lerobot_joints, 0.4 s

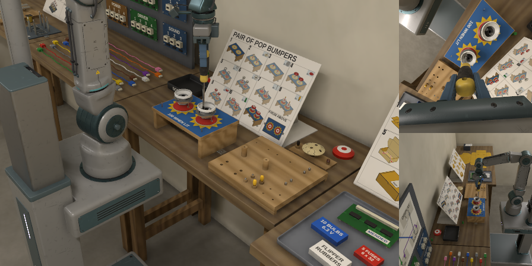R joints -7 -7 -12 113 -4 73 -136, 397 -49 271, 1 -4 -100, 75 66 -2, 31. Torso joints 510. Base. Camera -474 -1009 821, 56 63 -53, 75 -66 1
{"j1.pos": -6.6, "j2.pos": -7.5, "j3.pos": -11.9, "j4.pos": 113.0, "j5.pos": -4.0, "j6.pos": 73.3, "j7.pos": -135.5, "grip.pos": 28, "t1.pos": 510.3, "forward.pos": 0.0, "left.pos": 0.0, "turn_left.pos": 0.0}

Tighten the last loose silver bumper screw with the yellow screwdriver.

{"j1.pos": -6.7, "j2.pos": -7.5, "j3.pos": -12.1, "j4.pos": 113.6, "j5.pos": -4.0, "j6.pos": 72.5, "j7.pos": -138.0, "grip.pos": 20, "t1.pos": 510.4, "forward.pos": 0.0, "left.pos": 0.0, "turn_left.pos": 0.0}
